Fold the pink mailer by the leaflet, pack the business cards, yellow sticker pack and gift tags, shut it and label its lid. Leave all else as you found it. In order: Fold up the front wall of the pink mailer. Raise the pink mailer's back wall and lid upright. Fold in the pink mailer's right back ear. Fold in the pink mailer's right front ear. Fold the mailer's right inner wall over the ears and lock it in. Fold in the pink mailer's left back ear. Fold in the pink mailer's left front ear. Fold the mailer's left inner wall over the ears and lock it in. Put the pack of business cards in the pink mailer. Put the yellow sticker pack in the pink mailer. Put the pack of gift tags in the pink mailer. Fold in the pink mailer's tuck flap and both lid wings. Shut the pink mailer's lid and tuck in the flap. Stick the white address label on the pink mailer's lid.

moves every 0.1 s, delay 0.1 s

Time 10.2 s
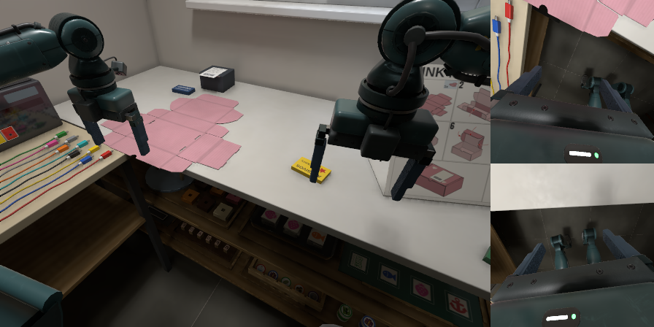C539 R545566321500600499595500469110e606515278 L434574359500600500595500469110e388531301 E518539

hold
E490500
E466501
E440502
E428503
E438502
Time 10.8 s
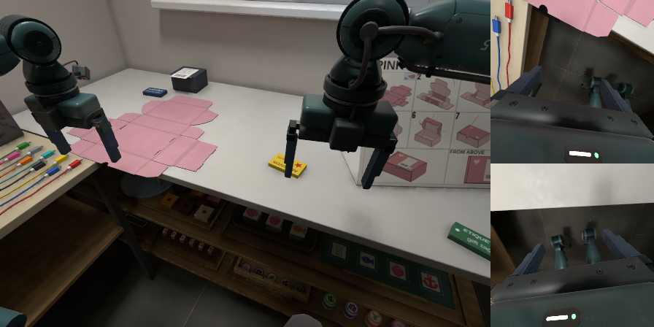C540 R531566326500600499599500483110e598515292 L416574348500600500599500483110e379531283 E510540

hold
hold
hold
hold
hold
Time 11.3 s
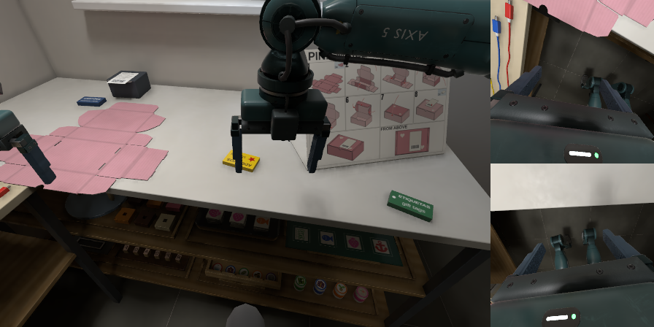C540 R515566330500600499600500501110e586515308 L398574331500600500600500500110e372531261 E500540

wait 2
B501501501
B504504502
B509509504
B514515507
B518520510
B521524512
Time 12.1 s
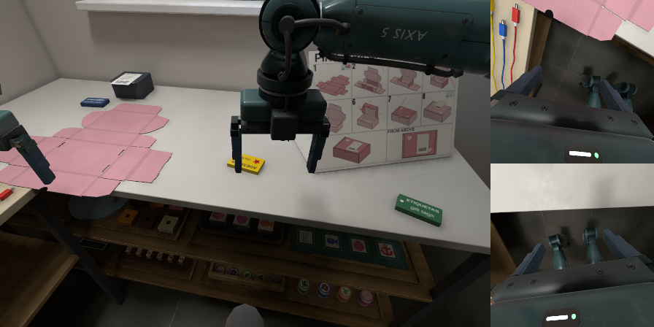C540 R514566330500600499600500501110e586515308 L398574331500600500600500501110e372531261 E500540

B525528513
B528531514
B531534516
B533536518
B534538518
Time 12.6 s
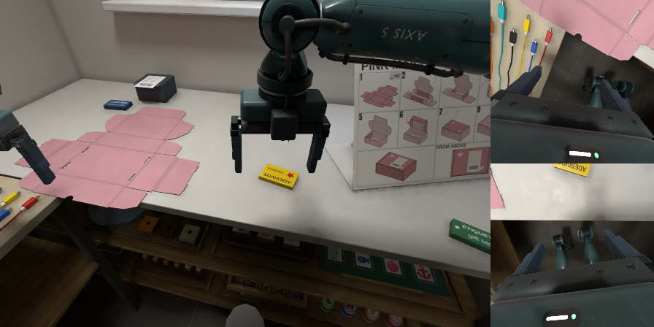C540 R515566330500600499600500501110e586515308 L398574331500600500600500500110e372531261 E500540

B535539518
B535539519
B534538519
B532536517
B531535516
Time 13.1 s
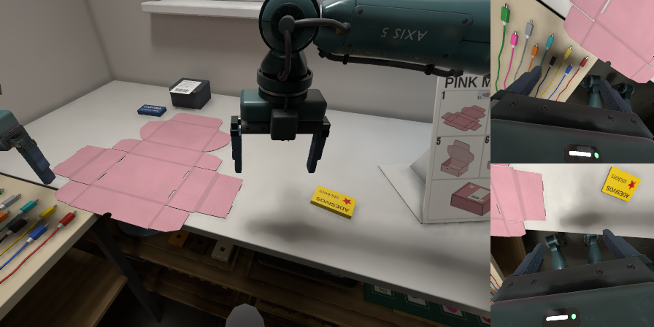C540 R515566330500600499600500501110e584515310 L398574331500600500600500501110e370531262 E500540

B529532515
B526528514
B522524512
B518520510
B514516508
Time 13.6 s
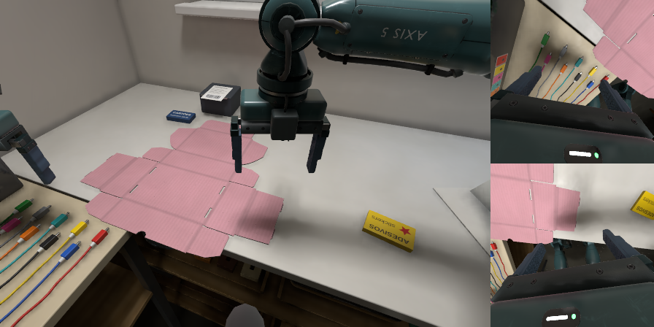C540 R515566330500600499600500501110e585515309 L398574331500600500600500501110e371531262 E500540

B510511505
B506506503
hold
hold
hold
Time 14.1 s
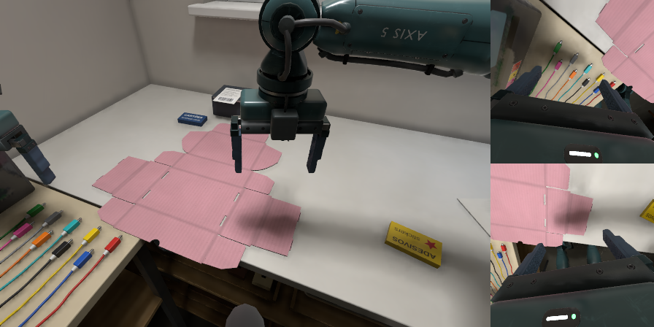C540 R515566330500600499600500501110e586515308 L398574331500600500600500501110e372531261 E500540

hold
hold
R500504495497507503460 L520504507502503500473
R501507490495514506460 L539508514504506499500
R502509489494516507460 L549510518505508499500
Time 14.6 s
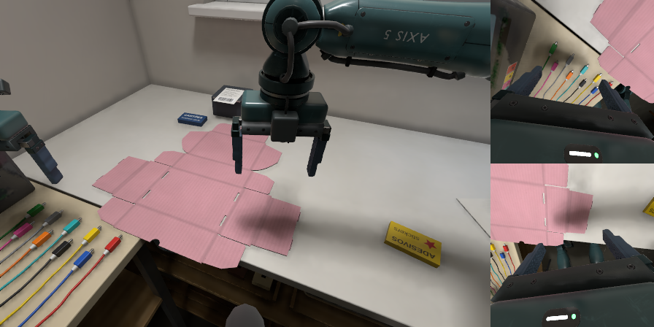C540 R515567329498600497600502494105e587516308 L403575333500600502600500498104e373531263 E500540

R501508488493516507460 L548510518506508499500
R500508488493517507460 L548510518506508498500
R500508488493517507460 L548510517506508498500e515495526
R500509488493516507460 L548510517505508499500e517494527
R501509488493516507460 L548509517506508499500e519497528
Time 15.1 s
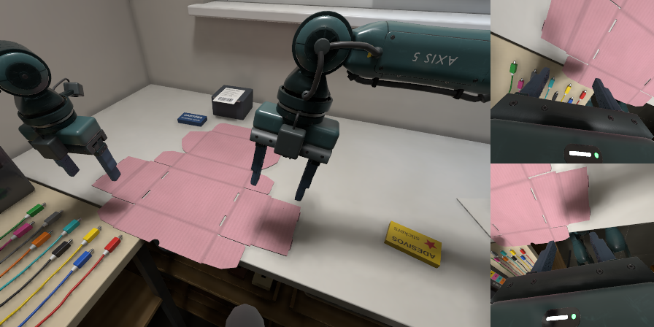C540 R515571323484598489593511466064e595521306 L426580342503599511599499485083e379529276 E500540

R501509488493517507460 L548510517506508499500e521498528
R501508488494517507460 L548510517505508498500
R501508488494516507463 L547510518505507498500
R500508488493516507500 L546511518506507498500
R500509488493517507500 L540520517505506499500
